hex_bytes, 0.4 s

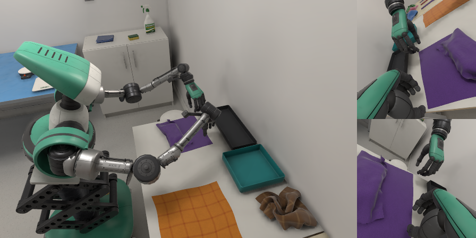R 87 737 822, 0 100 0, 4 0 100, 32, tips 15 24 125, 21 70 125, 4 70 125, -13 71 122, -28 73 109. L 42 740 1015, 0 100 0, -56 0 83, 31, tips 15 -24 124, 21 -70 125, 4 -70 125, -12 -71 121, -28 -73 109. Base. Camera 802, -3 63 78, 100 5 0

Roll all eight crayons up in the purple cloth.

7017CB8FE812809655AB18008008008008008008008008008008008008008008008017939007FB8068D2AC3800800800800800800800800800800800800800800800800800800
